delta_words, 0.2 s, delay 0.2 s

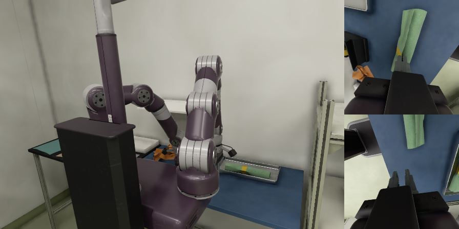R 158 551 909, 1 100 0, 51 -1 86, 21. L 39 591 1036, 18 93 31, -46 36 -81, 1. Base. Camera 1480, -2 27 96, 100 6 0

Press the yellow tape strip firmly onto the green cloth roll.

R right 0 L left 3 up 5 near 7 tipaway 4 tipright 2 close 1 B500500500
